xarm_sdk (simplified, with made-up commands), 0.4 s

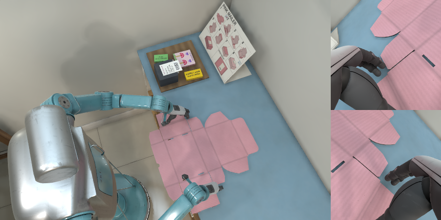R 533 -199 39, -13 1 -99, 99 -1 -13, 95, tips 15 -7 124, 21 101 126, 4 104 125. L 533 198 37, -11 -3 -99, -99 -1 11, 96, tips 15 8 124, 22 -106 122, 4 -101 125. Base. Camera 330 -354 1354, 11 43 -90, 94 -33 -4
right.set_servo_cartesian([533.3, -199.0, 39.4, -172.6, -0.7, 89.6])
right.set_gripper_position(841)
right.move_thumb(15.0, -7.3, 124.4)
right.move_index(20.9, 101.4, 125.7)
right.move_middle(4.2, 104.0, 125.3)
left.set_servo_cartesian([532.6, 197.8, 36.7, 173.6, -1.7, -89.1])
left.set_gripper_position(850)
left.move_thumb(15.5, 7.8, 124.3)
left.move_index(21.6, -106.1, 122.2)
left.move_middle(3.8, -101.1, 125.4)
base.move(0.0, 0.0, 0.0)

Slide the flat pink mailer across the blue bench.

right.set_servo_cartesian([545.8, -201.9, 59.6, -169.4, -16.4, 83.2])
right.set_gripper_position(810)
right.move_thumb(15.2, -7.7, 123.9)
right.move_index(20.9, 101.2, 125.5)
right.move_middle(4.2, 101.6, 125.4)
left.set_servo_cartesian([506.1, 128.6, 42.4, 180.9, -19.3, -78.4])
left.set_gripper_position(846)
left.move_thumb(15.4, 10.0, 124.3)
left.move_index(21.3, -104.9, 125.0)
left.move_middle(3.8, -104.2, 125.4)
base.move(0.2, 0.0, 0.0)
